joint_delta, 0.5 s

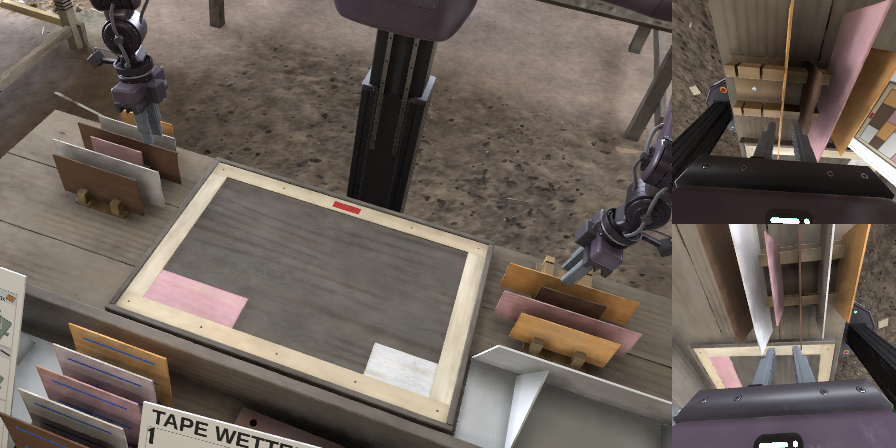R joints 105 89 -125 111 -62 1 20, 378 -389 148, 9 18 -98, -100 1 -9, 24. L joints 32 87 -60 94 -60 11 5, 355 452 95, 1 -26 -96, 100 0 2, 24. Torso joints 859. Base. Camera 1226 204 979, -67 -16 -73, -32 94 9

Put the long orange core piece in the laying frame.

R500501500501500499500500 L484451486411508500445500 B500500500
